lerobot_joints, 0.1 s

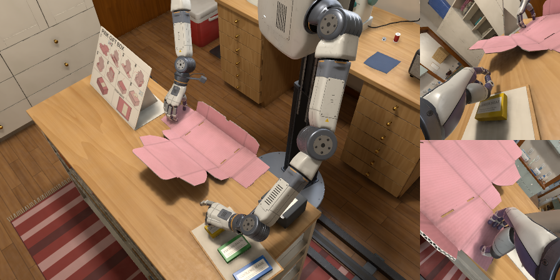R joints 57 53 -117 95 -8 -23 89, 437 -242 857, 0 0 -100, 87 49 0, 56, tips 14 11 124, 22 82 125, 4 82 125, -13 83 122, -28 84 109. L joints 31 30 -29 33 116 -65 -112, 563 298 870, 19 -36 -91, -40 82 -41, 0, tips 32 -78 95, 29 -110 121, 5 -40 64, -10 -38 59, -22 -37 55. Torso joints 920. Base. Camera 814 915 2092, -26 -59 -77, -88 48 -7
{"right_j1.pos": 56.9, "right_j2.pos": 53.0, "right_j3.pos": -116.9, "right_j4.pos": 95.2, "right_j5.pos": -8.3, "right_j6.pos": -22.5, "right_j7.pos": 89.1, "right_grip.pos": 58, "right_thumb_x.pos": 14.2, "right_thumb_y.pos": 11.4, "right_thumb_z.pos": 124.1, "right_index_x.pos": 21.6, "right_index_y.pos": 82.4, "right_index_z.pos": 125.1, "right_middle_x.pos": 4.1, "right_middle_y.pos": 82.3, "right_middle_z.pos": 124.9, "right_ring_x.pos": -12.7, "right_ring_y.pos": 82.5, "right_ring_z.pos": 121.9, "right_little_x.pos": -27.8, "right_little_y.pos": 84.5, "right_little_z.pos": 109.4, "left_j1.pos": 30.8, "left_j2.pos": 30.2, "left_j3.pos": -29.4, "left_j4.pos": 33.3, "left_j5.pos": 115.8, "left_j6.pos": -64.8, "left_j7.pos": -111.5, "left_grip.pos": 0, "left_thumb_x.pos": 32.3, "left_thumb_y.pos": -77.9, "left_thumb_z.pos": 94.9, "left_index_x.pos": 28.6, "left_index_y.pos": -109.8, "left_index_z.pos": 121.1, "left_middle_x.pos": 5.5, "left_middle_y.pos": -40.4, "left_middle_z.pos": 63.7, "left_ring_x.pos": -10.0, "left_ring_y.pos": -37.7, "left_ring_z.pos": 58.8, "left_little_x.pos": -22.1, "left_little_y.pos": -37.4, "left_little_z.pos": 54.8, "t1.pos": 920.4, "forward.pos": 0.0, "left.pos": 0.0, "turn_left.pos": 0.0}

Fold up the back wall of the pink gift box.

{"right_j1.pos": 55.8, "right_j2.pos": 51.8, "right_j3.pos": -116.9, "right_j4.pos": 93.0, "right_j5.pos": -8.3, "right_j6.pos": -21.8, "right_j7.pos": 89.6, "right_grip.pos": 64, "right_thumb_x.pos": 17.7, "right_thumb_y.pos": 11.5, "right_thumb_z.pos": 124.7, "right_index_x.pos": 22.1, "right_index_y.pos": 90.6, "right_index_z.pos": 125.2, "right_middle_x.pos": 3.2, "right_middle_y.pos": 84.3, "right_middle_z.pos": 126.1, "right_ring_x.pos": -12.6, "right_ring_y.pos": 82.4, "right_ring_z.pos": 121.8, "right_little_x.pos": -27.7, "right_little_y.pos": 84.6, "right_little_z.pos": 109.3, "left_j1.pos": 30.0, "left_j2.pos": 28.5, "left_j3.pos": -30.3, "left_j4.pos": 38.1, "left_j5.pos": 113.8, "left_j6.pos": -60.8, "left_j7.pos": -107.3, "left_grip.pos": 0, "left_thumb_x.pos": 32.3, "left_thumb_y.pos": -78.0, "left_thumb_z.pos": 94.8, "left_index_x.pos": 28.6, "left_index_y.pos": -109.2, "left_index_z.pos": 121.5, "left_middle_x.pos": 5.5, "left_middle_y.pos": -40.4, "left_middle_z.pos": 63.6, "left_ring_x.pos": -10.0, "left_ring_y.pos": -37.8, "left_ring_z.pos": 58.6, "left_little_x.pos": -22.1, "left_little_y.pos": -36.8, "left_little_z.pos": 55.4, "t1.pos": 919.3, "forward.pos": 0.0, "left.pos": -0.1, "turn_left.pos": 0.0}
